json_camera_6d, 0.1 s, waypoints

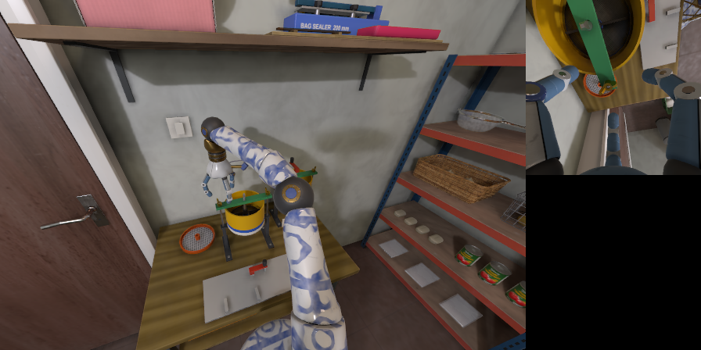R -154 69 687, 0 85 53, -45 48 -76, 89, tips 0 -57 147, 43 25 147, -44 25 147. Base. Camera 1621, 0 -85 -53
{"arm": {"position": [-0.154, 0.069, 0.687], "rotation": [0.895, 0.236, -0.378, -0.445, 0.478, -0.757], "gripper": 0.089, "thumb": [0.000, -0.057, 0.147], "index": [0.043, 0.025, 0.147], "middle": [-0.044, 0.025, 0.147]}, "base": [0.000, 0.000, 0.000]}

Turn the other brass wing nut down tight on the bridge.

{"arm": {"position": [-0.091, 0.058, 0.694], "rotation": [0.965, 0.139, -0.224, -0.264, 0.512, -0.817], "gripper": 0.072, "thumb": [0.000, -0.046, 0.147], "index": [0.036, 0.021, 0.146], "middle": [-0.037, 0.021, 0.147]}, "base": [0.000, 0.000, 0.000]}
